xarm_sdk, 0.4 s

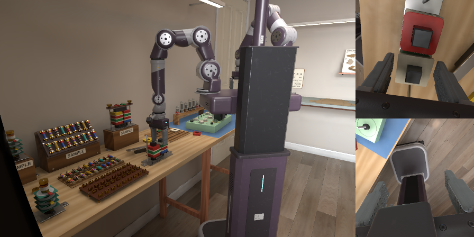R 334 -101 303, 0 0 -100, 0 -100 0, 94. L 65 435 92, 0 0 -100, 71 70 0, 65. Base. Camera -1015 508 498, 95 -15 -26, -15 -99 0
right.set_servo_cartesian([334.4, -101.3, 303.2, 179.9, 0.1, 0.0])
right.set_gripper_position(850)
left.set_servo_cartesian([64.9, 435.2, 92.1, -179.9, 0.1, 134.4])
left.set_gripper_position(586)
base.move(0.0, 0.0, 0.0)

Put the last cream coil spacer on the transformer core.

right.set_servo_cartesian([334.5, -101.6, 303.2, 179.9, 0.1, 0.0])
left.set_servo_cartesian([65.9, 435.0, 111.6, -179.8, 0.0, 134.3])
base.move(-0.2, 0.1, 0.0)
